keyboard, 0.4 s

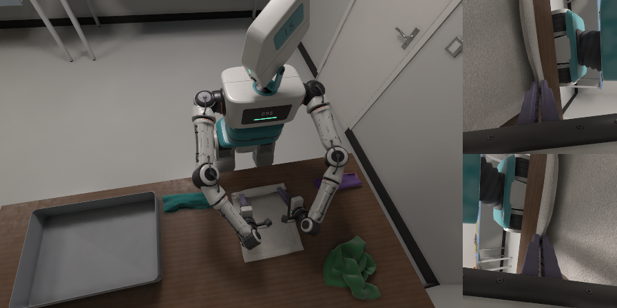R 119 1055 384, -6 53 85, 11 85 -52, 5. L 309 1056 424, -27 53 80, -11 -85 52, 6. Base. Camera 1888, 5 86 51, 100 -6 0

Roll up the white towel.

R> a1 f4 w7 x5 L> a2 f5 w8
